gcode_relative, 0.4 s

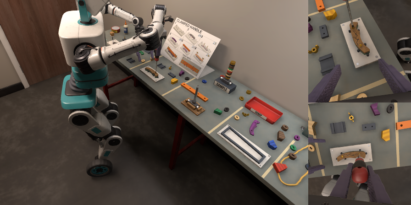R 455 37 201, 0 0 -100, 20 -98 0, 33. L 415 178 70, 14 -56 -82, -97 -25 0, 90. Base. Camera 155 -1097 889, 19 69 -70, 98 -21 5

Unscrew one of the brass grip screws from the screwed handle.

T1 G91 G1 X-0.2 Y0.2 Z7.1 A-0.2 B0.0 C-3.6 S0.0
